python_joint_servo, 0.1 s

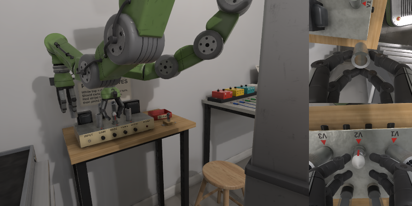R joints -18 28 26 46 137 124 83, 600 -26 103, 0 0 -100, 31 95 0, 33, tips 18 -25 147, 18 24 147, -18 24 147, -18 -24 147. L joints -2 29 26 59 116 153 105, 617 178 186, 0 0 -100, -97 22 0, 24, tips 19 20 146, 18 -20 146, -18 -6 146, -18 5 145. Torso joints 822. Base. Camera -137 481 366, 65 -73 -23, -75 -65 -5
right.servo_j([-0.321, 0.492, 0.449, 0.801, 2.385, 2.163, 1.454])
right.gripper.move(0.033)
right.move_thumb(0.018, -0.025, 0.147)
right.move_index(0.018, 0.024, 0.147)
right.move_middle(-0.018, 0.024, 0.147)
right.move_ring(-0.018, -0.024, 0.147)
left.servo_j([-0.037, 0.512, 0.457, 1.032, 2.026, 2.664, 1.837])
left.gripper.move(0.024)
left.move_thumb(0.019, 0.020, 0.146)
left.move_index(0.018, -0.020, 0.146)
left.move_middle(-0.018, -0.006, 0.146)
left.move_ring(-0.018, 0.005, 0.145)
torso.move(0.822)
base.move(0.000, 0.000, 0.000)

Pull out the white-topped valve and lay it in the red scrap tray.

right.servo_j([-0.319, 0.489, 0.454, 0.803, 2.381, 2.168, 1.449])
right.gripper.move(0.029)
right.move_thumb(0.018, -0.022, 0.147)
right.move_index(0.018, 0.021, 0.147)
right.move_middle(-0.018, 0.021, 0.147)
right.move_ring(-0.018, -0.021, 0.147)
left.gripper.move(0.009)
left.move_thumb(0.019, 0.009, 0.142)
left.move_index(0.019, -0.004, 0.140)
left.move_middle(-0.018, 0.008, 0.139)
left.move_ring(-0.018, -0.010, 0.138)
